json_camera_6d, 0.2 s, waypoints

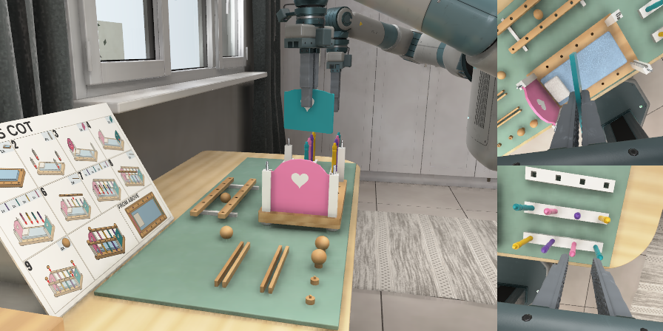R 266 -181 1396, 1 97 24, 26 -24 94, 35. L 137 -145 1027, 1 97 23, 66 -18 73, 5. Base. Camera 374, 0 -97 -24
{"right": {"position": [0.266, -0.181, 1.396], "rotation": [-0.967, -0.055, 0.250, 0.256, -0.236, 0.937], "gripper": 0.035}, "left": {"position": [0.137, -0.145, 1.027], "rotation": [-0.754, -0.145, 0.641, 0.657, -0.179, 0.732], "gripper": 0.005}, "base": [0.000, 0.000, 0.000]}

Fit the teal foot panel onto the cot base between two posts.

{"right": {"position": [0.266, -0.181, 1.396], "rotation": [-0.967, -0.056, 0.250, 0.256, -0.236, 0.937], "gripper": 0.035}, "left": {"position": [0.161, -0.176, 1.107], "rotation": [-0.913, -0.098, 0.396, 0.408, -0.225, 0.885], "gripper": 0.000}, "base": [0.000, 0.000, 0.000]}
